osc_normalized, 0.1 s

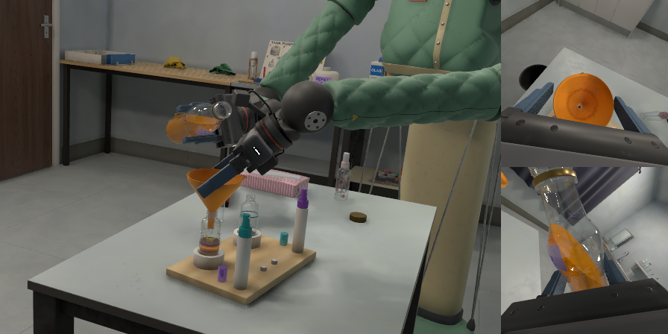R 928 -139 225, 96 -28 -6, -7 -42 91, 58. L 1051 75 175, 43 -59 -69, -80 -60 0, 110. Base. Camera 1727 756 449, -73 -64 -25, -67 73 9

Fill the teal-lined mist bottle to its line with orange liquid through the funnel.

[0.000, 0.000, 0.000, 0.000, 0.000, 0.000, 0.02, 0.000, 0.000, 0.000, 0.000, 0.000, 0.000, -1.00, 0.000, 0.000, 0.000]
